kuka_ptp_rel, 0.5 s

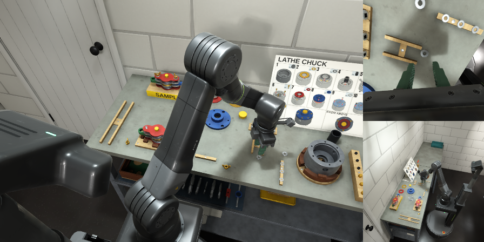R joints 30 42 91 0 48 -143, 444 -293 69, -1 1 -100, -92 -38 0, 36. Torso joints 502. Base. Camera -203 -214 921, 63 23 -75, 28 -96 -7

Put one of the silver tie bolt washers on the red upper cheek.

PTP_REL {A1 0.92, A2 1.72, A3 -0.85, A4 -0.41, A5 -0.97, A6 -1.90}
